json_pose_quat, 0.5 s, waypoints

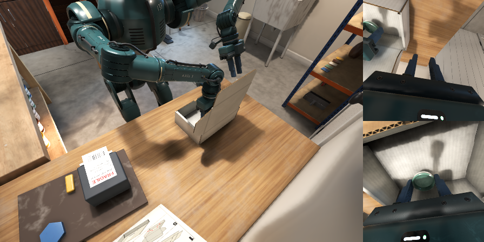R 517 0 42, 17 -1 -99, 4 100 0, 53. L 467 203 157, 55 -2 -83, 4 100 0, 30. Base. Camera 761 -424 610, -43 45 -78, 67 74 5
{"right": {"position": [0.517, 0.000, 0.042], "rotation": [0.085, 0.018, 0.996, -0.003], "gripper": 0.053}, "left": {"position": [0.467, 0.203, 0.157], "rotation": [0.290, 0.016, 0.957, -0.008], "gripper": 0.030}, "base": [0.000, 0.000, 0.000]}

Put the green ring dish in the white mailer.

{"right": {"position": [0.516, 0.000, 0.017], "rotation": [0.087, 0.018, 0.996, -0.002], "gripper": 0.066}}
